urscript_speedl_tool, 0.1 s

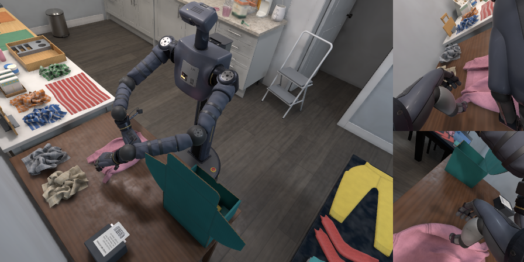R -208 979 792, 2 100 3, 65 0 -76, 46, tips 15 16 124, 21 77 125, 4 77 125, -13 78 121, -28 80 109. L -323 986 685, -10 99 7, 97 11 -22, 43, tips 15 -18 124, 21 -76 125, 4 -76 125, -13 -76 122, -28 -78 110. Base. Camera 1057, 8 71 70, 99 -11 0

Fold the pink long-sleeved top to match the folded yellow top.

speedl(in_tool([-0.008, 0.031, 0.077, 0.05, -0.05, -0.10]), a=5) # right
rq_move(132) # right
set_thumb([0.000, 0.000, 0.000]) # right
set_index([0.000, 0.000, 0.000]) # right
set_middle([0.000, 0.000, 0.000]) # right
set_ring([0.000, 0.000, 0.000]) # right
set_little([0.000, 0.000, 0.000]) # right
speedl(in_tool([-0.007, 0.004, 0.073, 0.00, 0.00, 0.00]), a=5) # left
rq_move(139) # left
set_thumb([0.000, 0.000, 0.000]) # left
set_index([0.000, 0.000, 0.000]) # left
set_middle([0.000, 0.000, 0.000]) # left
set_ring([0.000, 0.000, 0.000]) # left
set_little([0.000, 0.000, 0.000]) # left
set_base([0.000, 0.000, 0.00])
